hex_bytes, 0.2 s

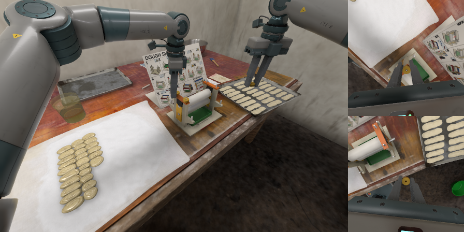R 319 278 507, 0 100 0, 100 0 10, 26. L -2 341 532, -3 100 0, -7 0 100, 24. Base. Head 0 42. Camera 517, 0 67 74, 100 0 0

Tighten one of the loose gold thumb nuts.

800800800800800800FFB800800800800800800FF98017FC7FD800800
